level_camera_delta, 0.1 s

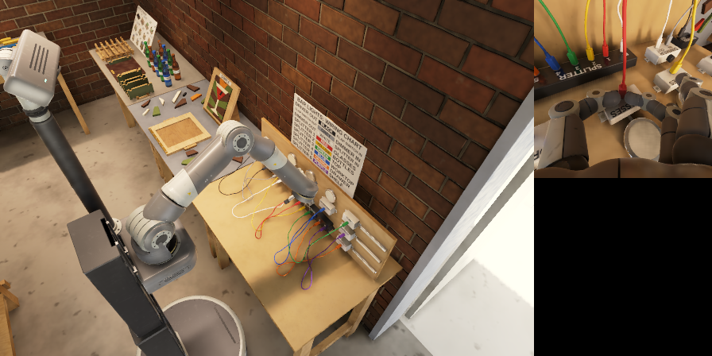R 174 1247 1056, 8 76 65, -51 -53 68, 5, tips 0 -16 158, 30 94 176, 0 13 161, -30 95 177. Base. Camera 2280, 0 74 67, 100 0 0

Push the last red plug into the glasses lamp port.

R497497497500500500506t500496500i500500500m500504500r500500500
